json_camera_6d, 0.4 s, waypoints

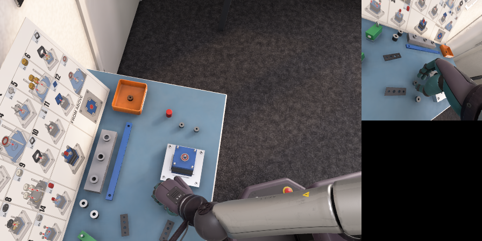R -36 220 867, -6 42 90, -69 -67 27, 17, tips 15 31 125, 24 63 125, 6 63 125, -10 40 66, -21 39 59. Base. Camera 925, 6 -42 -91
{"arm": {"position": [-0.036, 0.220, 0.867], "rotation": [-0.725, 0.606, -0.329, -0.687, -0.674, 0.271], "gripper": 0.017, "thumb": [0.015, 0.031, 0.125], "index": [0.024, 0.063, 0.125], "middle": [0.006, 0.063, 0.125], "ring": [-0.010, 0.040, 0.066], "little": [-0.021, 0.039, 0.059]}, "base": [0.000, 0.000, 0.000]}

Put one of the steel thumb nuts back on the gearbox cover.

{"arm": {"position": [-0.038, 0.232, 0.892], "rotation": [-0.725, 0.606, -0.328, -0.687, -0.674, 0.271], "gripper": 0.017, "thumb": [0.015, 0.031, 0.125], "index": [0.024, 0.063, 0.125], "middle": [0.006, 0.063, 0.125], "ring": [-0.010, 0.040, 0.065], "little": [-0.021, 0.039, 0.059]}, "base": [0.000, 0.000, 0.000]}
